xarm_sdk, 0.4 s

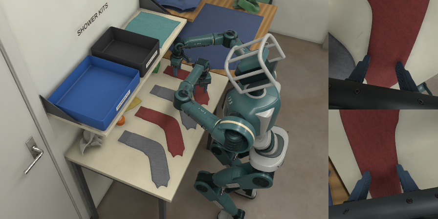R 533 -285 808, 0 1 -100, -1 100 1, 54. L 347 -181 804, 0 1 -100, -83 -55 0, 54. Base. Camera -55 1169 2255, 28 -59 -76, -91 -41 -1
right.set_servo_cartesian([533.2, -284.9, 807.9, 179.5, 0.2, -179.7])
right.set_gripper_position(419)
left.set_servo_cartesian([346.9, -180.9, 804.2, -179.9, 0.4, -56.5])
left.set_gripper_position(418)
base.move(0.0, 0.0, 0.0)

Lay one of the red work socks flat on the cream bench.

right.set_servo_cartesian([533.4, -284.7, 804.6, 179.5, 0.2, -179.7])
left.set_servo_cartesian([346.9, -180.9, 800.7, -179.9, 0.4, -56.4])
base.move(-0.1, 0.0, 0.0)
